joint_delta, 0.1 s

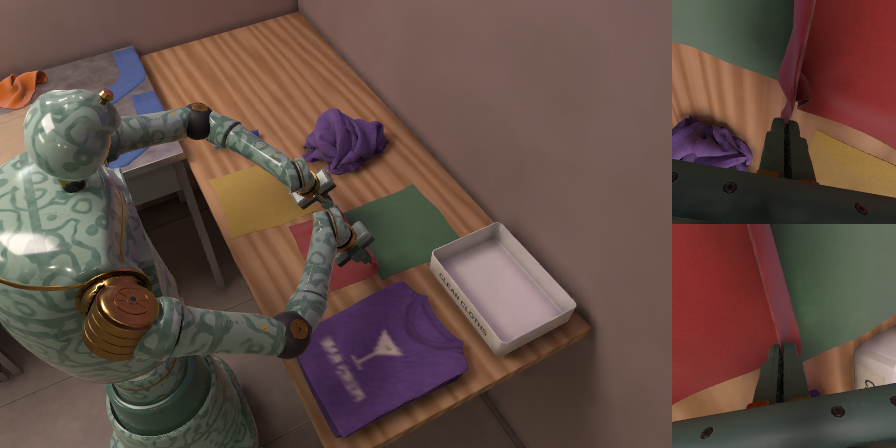R joints 60 15 -65 76 56 -90 -10, 613 -85 852, 47 0 -88, 88 1 47, 3. L joints 78 21 -93 79 69 -90 2, 610 138 862, 47 19 -86, -88 8 -46, 3. Torso joints 336. Base. Camera 198 -813 1984, 27 58 -77, 89 -45 -3

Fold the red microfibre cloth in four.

R506491510482554464492502 L500502505504544474498502 B500500500
